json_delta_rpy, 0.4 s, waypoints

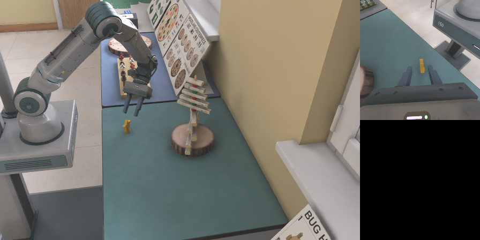R 404 71 88, -39 -59 -70, -83 56 -1, 42. Camera 384 -1112 910, 15 79 -59, 98 -18 2

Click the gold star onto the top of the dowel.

{"arm": {"position": {"x": -18.7, "y": -17.1, "z": -40.3}, "rotation": {"roll": 0.1, "pitch": 0.1, "yaw": 1.1}}}
